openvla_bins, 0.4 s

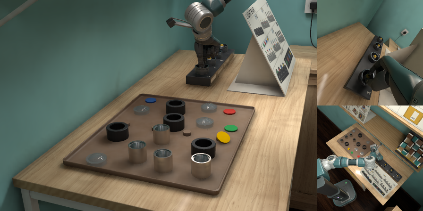R 158 -144 1429, 3 92 40, 37 -38 85, 2, tips 15 35 124, 16 58 126, 7 45 63, -10 43 56, -22 41 51. Base. Camera 494, -3 -92 -39

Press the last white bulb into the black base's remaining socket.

128 127 128 128 128 128 18 126 111 133 125 146 134 128 128 128 128 128 128 128 128 128 128 128 128
